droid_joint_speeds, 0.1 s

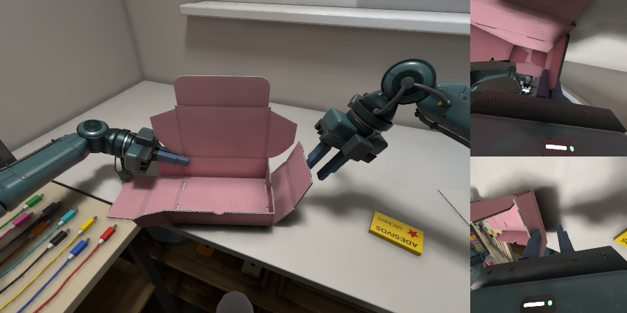R joints 73 53 -62 107 -81 85 -125, 448 -163 105, 3 44 -90, -3 -90 -44, 31. L joints 57 42 -60 71 137 -70 96, 534 124 60, -4 -95 -31, 100 -4 -1, 2. Torso joints 245. Base. Head 0 40. Camera 114 0 422, 77 0 -64, 0 -100 0

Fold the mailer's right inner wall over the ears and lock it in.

[0.46, -0.66, -0.36, -0.11, -0.35, 0.52, 0.59, 0.61, -0.01, -0.01, 0.00, -0.03, 0.00, -0.01, -0.02, 1.00, 0.002, 0.000, 0.000, 0.00, 0.00, 0.00]
